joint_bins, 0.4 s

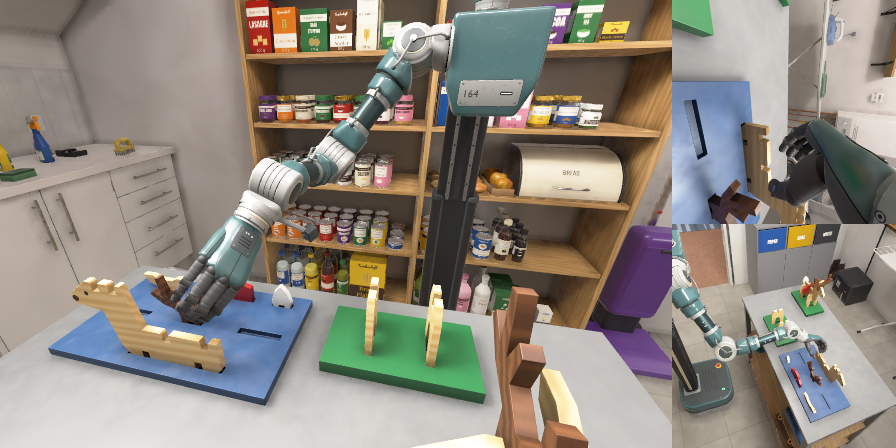R joints 23 32 -10 79 12 -49 -35, 652 -420 121, 27 -66 -70, 89 44 -8, 42, tips 15 18 124, 21 75 125, 4 75 125, -12 76 121, -27 78 110. Torso joints 829. Base. Camera 959 -106 425, -87 -27 -41, -29 96 0

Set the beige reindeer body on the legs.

164 110 133 67 83 130 160 111 128 128 128 128 128 128 128 128 128 128 128 128 128 128 128 128 128 128 128
